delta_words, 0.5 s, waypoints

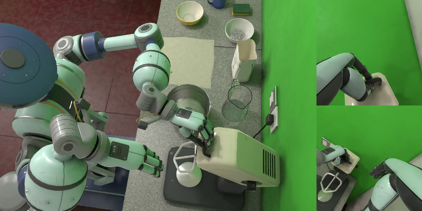R -111 725 196, 0 100 0, 99 0 -15, 96, tips 15 -12 123, 21 106 124, 4 106 125, -13 107 122. L 75 881 281, 44 74 -51, -81 57 12, 0, tips 16 -45 120, 21 -56 125, 3 -45 121, -12 -46 120. Camera 1360, -7 90 43, 100 7 0

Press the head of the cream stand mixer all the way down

R left 2 up 1 away 2 tipaway 0 L left 81 down 80 away 13 tipnear 3 tipright 14t505467481i498534483m502508498r501503499
